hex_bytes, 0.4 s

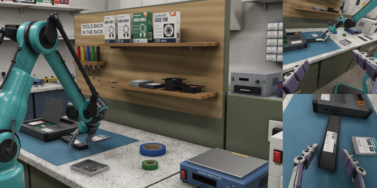R -283 440 1416, -41 74 54, 80 0 60, 70. L -698 271 1277, 93 33 15, 27 -36 -89, 116. Camera 471, 0 16 99, 100 1 0

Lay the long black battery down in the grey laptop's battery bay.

8068008067FC8007FEBE6800800800800800800000
